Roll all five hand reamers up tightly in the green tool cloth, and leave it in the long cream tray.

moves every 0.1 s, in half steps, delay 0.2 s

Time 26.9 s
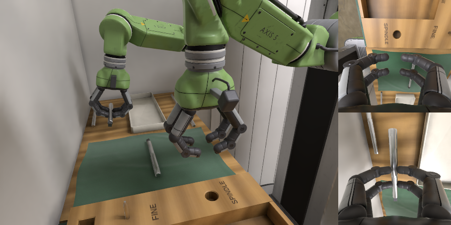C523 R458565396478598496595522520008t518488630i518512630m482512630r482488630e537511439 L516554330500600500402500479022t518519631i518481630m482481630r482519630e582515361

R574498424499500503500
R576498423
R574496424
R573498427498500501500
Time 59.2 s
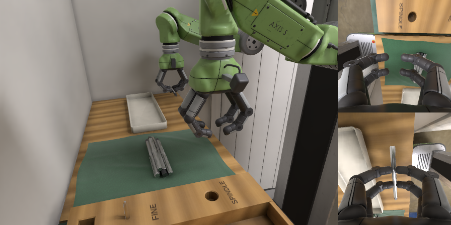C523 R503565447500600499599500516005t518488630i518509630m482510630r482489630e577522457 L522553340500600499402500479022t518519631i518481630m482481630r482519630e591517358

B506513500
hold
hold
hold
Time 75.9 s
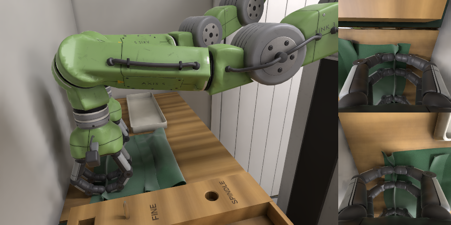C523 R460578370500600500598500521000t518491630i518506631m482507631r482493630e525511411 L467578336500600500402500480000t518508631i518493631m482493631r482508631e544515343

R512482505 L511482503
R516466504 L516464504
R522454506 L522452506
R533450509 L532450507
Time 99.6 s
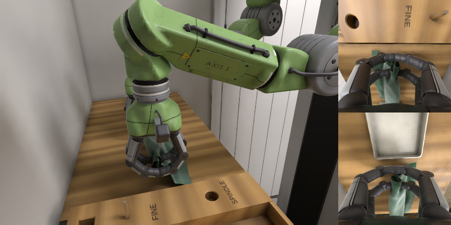C523 R484566386500600501598500518000t519495631i518504631m482513628r482496630e548522425 L494566332500600500402500481000t518505631i518496632m482488629r482505629e569521344

R442442508 L444442507
R442442527500500500500 L442442527
R448450549 L448452549
R458466575503500501500 L459466577
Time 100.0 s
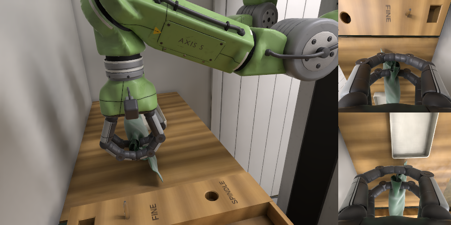C523 R473556387500600500598500519000t519495631i518504631m482513628r482496630e540514422 L483556333500600500402500481000t518505631i518496632m482488629r482505629e559513343

R469482597505498501500 L471482598
R477492608505498501500 L477490608
R477494608505500501500 L477492608
R477496608505500501500 L476494606501498502500
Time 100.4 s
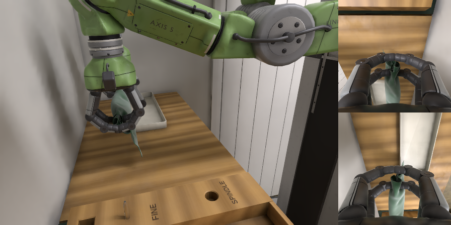C523 R464550403500600503598500520000t519495631i518504631m482513628r482496630e534508427 L474550350500600500402500481000t518505631i518496632m482488629r482505629e550508349

R475496607505500501500 L476496606
R475496605505500501500 L476494606
R475494605505500501500 L476494606
R479492603505500501500 L479494603
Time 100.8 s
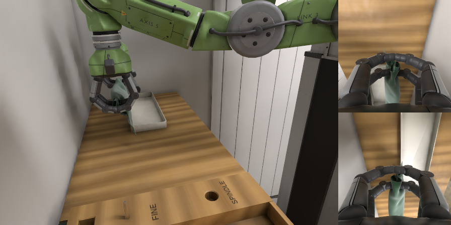C523 R458550427499600506598500519000t519495631i518504631m482513628r482496630e533508435 L469550373500600499402500480000t518505631i518496632m482488629r482505629e544506359

R481492594505500501500 L481494594
R485494574505500501500 L485494574
R490494550 L490494550
R498494524 L497496523
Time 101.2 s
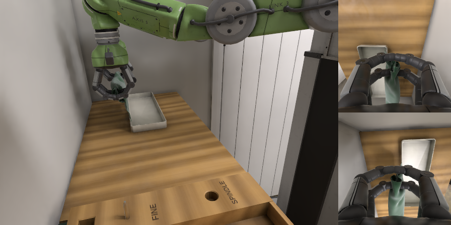C523 R453550448498600509598500520000t519495631i518504631m482513628r482496630e530506443 L464549395501600499402500480000t518505631i518496632m482488629r482505629e537501370

hold
hold
R502496496501500502500
hold
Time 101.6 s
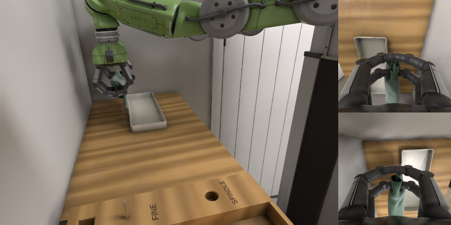C523 R452549453498599510598500520000t519495631i518504631m482513628r482496630e529506446 L462549400500600499402500480000t518505631i518496632m482488629r482505629e535498374

hold
R504496500
hold
hold
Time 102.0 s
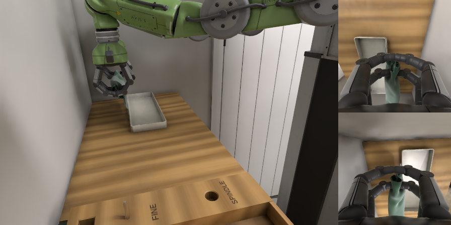C523 R452550453497599511598501520000t519495631i518504631m482513628r482496630e529506446 L462549400500600500402500480000t518505631i518496632m482488629r482505629e535498373

hold
R496514498 L497514495
R491534496 L493534495
R494548497 L495548496
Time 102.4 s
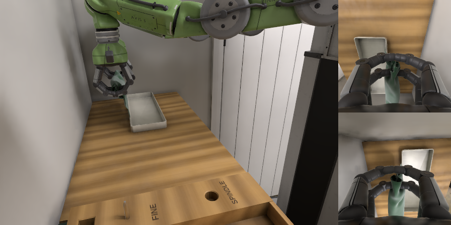C523 R452550453497599511598501520000t519495631i518504631m482513628r482496630e529506446 L462549400500600500402499480000t518505631i518496632m482488629r482505629e535498373

R503548498 L503546498
R527536503 L529536502
R551522507 L551522507
R564510511 L564512511
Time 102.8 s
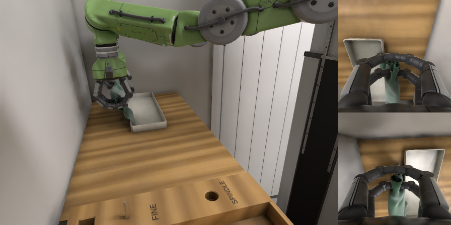C523 R451560452498599511598500520000t519495631i518504631m482513628r482496630e528510446 L461560399500600500402500480000t518505631i518496632m482488629r482505629e534501373

R567506512 L566506510
R562508510 L562510510
R553514508 L554514510
R546518508 L546518508
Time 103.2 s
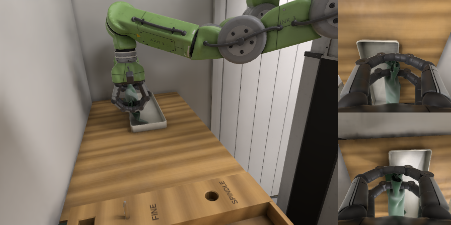C523 R463563455496599511598501520000t519495631i518504631m482513628r482496630e540517446 L474563402499600500402499480000t518505631i518496632m482488629r482505629e544511373

R543518507 L541518506
R535520505 L535520505
R525522504 L525520504
R507518500 L509520499
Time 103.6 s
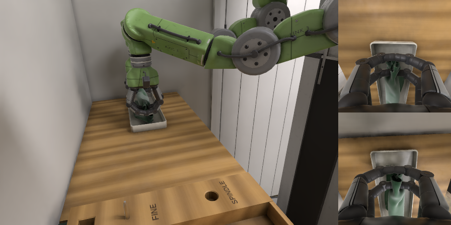C523 R473568457497599511598501520000t519495631i518504631m482513628r482496630e550521447 L483567404499600500402499480000t518505631i518496632m482488629r482505629e552518372

R491514496 L491514496
R480510493 L480508493
R480504493 L480502493
L488498495
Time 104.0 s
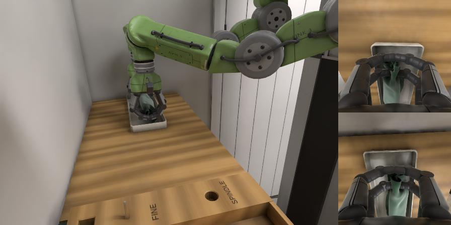C523 R473571457497599511598501520000t519495631i518504631m482513628r482496630e551523447 L484571404499600500402499480000t518505631i518496632m482488628r482505629e554520372

R499496498
hold
hold
hold
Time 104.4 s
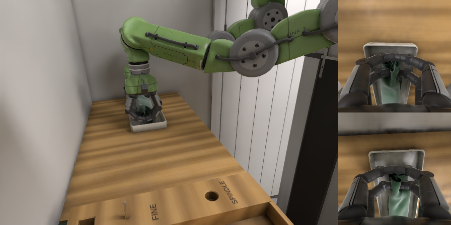C523 R470572456497599511598500520000t519495631i518504631m482513628r482496630e548523447 L481572403500600500402500480000t518505631i518496632m482488629r482505629e551519372

hold
R503496498
hold
hold
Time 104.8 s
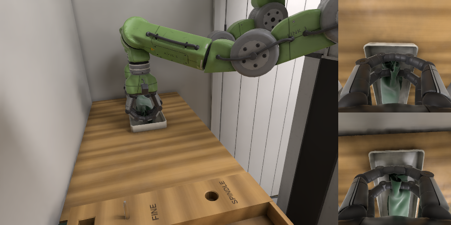C523 R470572456497599511598501520000t519495631i518504631m482513628r482496630e548523447 L481572403500600500402500480000t518505631i518496632m482488629r482505629e551519372

hold
hold
Rm500480488 Li500525480m500520488
Rt500508492i500485487m500487492r500512490 Lt500492493i500515487m500513493r500489491
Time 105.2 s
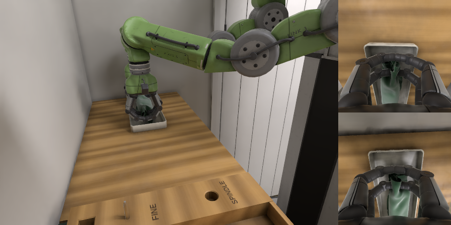C523 R471572456497599511598501520000t519495631i518504631m482513628r482496630e549523447 L481572403500600500402500480000t518505631i518496632m482488629r482505629e551519372

Rt500492497i500505496m500501499r500493498 Lt500508498i500495496m500498499r500506499
Rt500482500i500520500m500511502r500479501 Lt500518500i500480499m500487502r500519501
Rt500481501i500522501m500514502r500477501 Lt500519501i500478500m500485502r500521501
Rm500513503r500481502 Lm500486502r500518501
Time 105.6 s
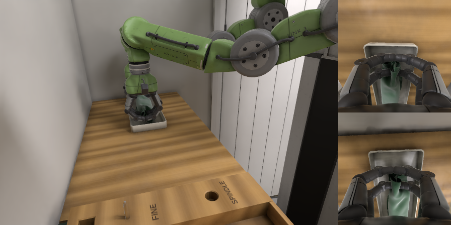C523 R471572456497599511598501520000t519491629i518505628m482513628r482493629e549523447 L481572403500600500402500480000t518509629i518495629m482488628r482508629e551519372

Rm500506501r500492500 Lm500494501r500508501
Rr500499500 Lr500502500
hold
Lm500501500
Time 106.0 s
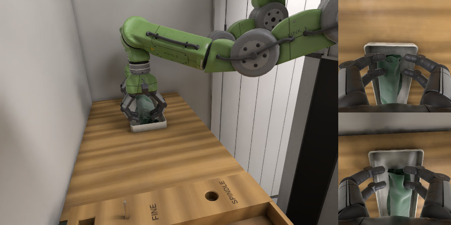C523 R471572456497599511598501520035t519474631i518525630m482526631r482473630e549523447 L481572403500600500402500480035t518526631i518475630m482473631r482527631e551519372

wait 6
R502496499
R502490499 L503490498
R503480498 L503482498
R503474498 L502474499
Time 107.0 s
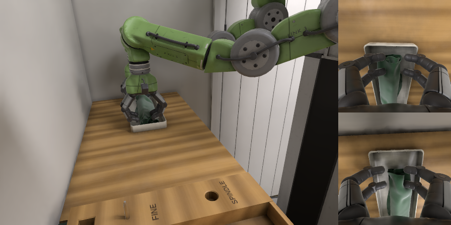C523 R471572456497599510598501520036t519474631i518526630m482526631r482474630e548523447 L481572403500600500402500480036t518526631i518474630m482474631r482527630e551519372

R503470498 L503470498
R504460500 L506460499
R510450501 L512452500
R524440505 L524442505
